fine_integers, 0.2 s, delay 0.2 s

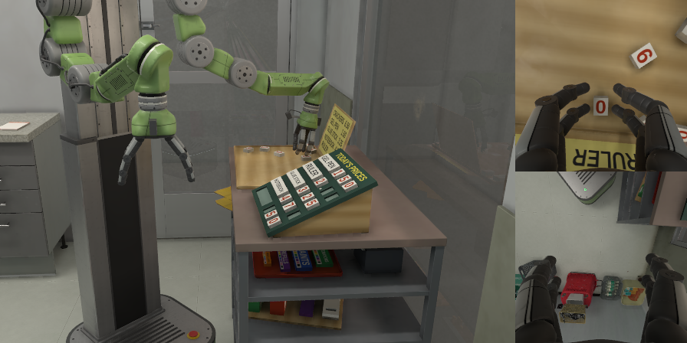R 494 -229 210, 0 0 -100, 61 80 0, 126, tips 18 -74 147, 18 74 147, -18 74 147, -18 -74 147. L 240 602 47, -12 -15 -98, -79 62 0, 33, tips 18 25 147, 18 -25 147, -18 -25 147, -18 25 147. Base. Camera 1356 -819 565, -65 69 -32, 73 69 1
49383,-22868,21042,-10042,-29754,35,12610,1842,-7385,14667,1842,7367,14673,-1842,7367,14672,-1842,-7367,14673,24046,60227,4726,12956,-26638,1277,3323,1841,2473,14668,1842,-2450,14673,-1842,-2488,14686,-1842,2478,14652,0,0,0

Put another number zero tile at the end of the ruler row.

49387,-22840,21045,-10042,-29755,43,12610,1842,-7381,14669,1842,7362,14675,-1842,7362,14675,-1842,-7362,14675,24065,60256,2646,12954,-26636,1283,2291,1841,1973,14668,1842,-1950,14673,-1842,-1888,14686,-1842,1978,14652,0,11,2
